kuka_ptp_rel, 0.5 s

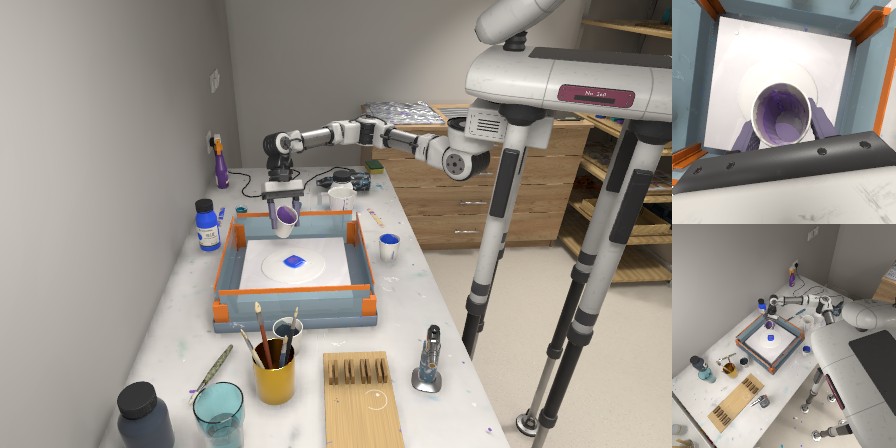R joints 20 90 -85 95 -67 80 -70, 653 322 179, -29 34 -89, 60 79 11, 56. Torso joints 659. Base. Camera 40 1225 797, 39 -78 -50, -89 -45 1

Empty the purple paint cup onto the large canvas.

PTP_REL {A1 0.10, A2 -7.52, A3 3.89, A4 -5.05, A5 12.54, A6 3.12, A7 -1.47}
GRIP(54.6)
